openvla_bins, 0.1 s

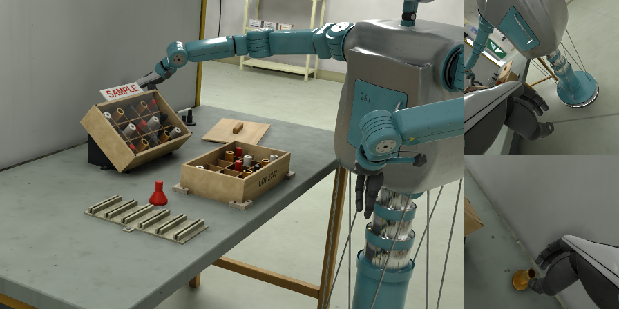R -300 -155 2196, -8 95 30, -97 -14 19, 30, tips 15 25 124, 24 69 125, 6 69 125. L 291 119 1410, -5 96 26, 1 26 -96, 24, tips 15 -27 124, 24 -66 125, 6 -66 125. Base. Camera 628, 8 -95 -30

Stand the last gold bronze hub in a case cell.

128 128 128 128 128 128 79 128 128 128 128 128 128 128 128 128 128 128 128 128 128 128 64 128 128 128 128 128 128 128 128 128 128 128 128
